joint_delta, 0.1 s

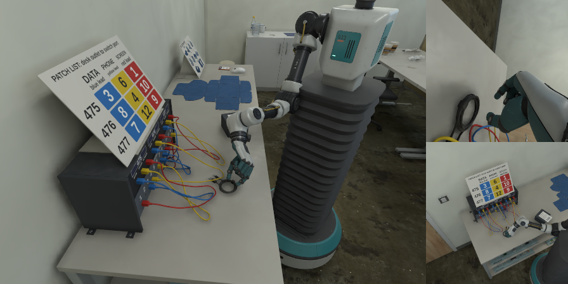R joints 22 -6 83 34 -64 -108, 605 -90 58, 71 -2 -70, 3 100 0, 17, tips 15 24 124, 15 70 125, 6 43 74, -10 40 66, -21 39 59. Torso joints 448. Base. Camera 1116 294 683, -59 -56 -58, -69 72 0

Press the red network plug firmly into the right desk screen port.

R502500462513525473499t500499500i500500500m500500500r500500500l499500500 B500500500
